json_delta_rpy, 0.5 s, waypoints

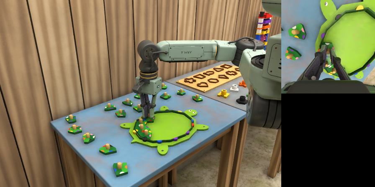R 657 20 41, 0 0 -100, -97 -26 0, 11. Base. Camera 28 551 497, 72 -56 -41, -63 -78 -3

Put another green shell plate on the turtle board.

{"arm": {"position": {"x": 0.1, "y": -0.2, "z": -1.2}, "grip": 0.19}, "base": {"forward": -0.2, "left": -0.1, "turn_left": 0.0}}
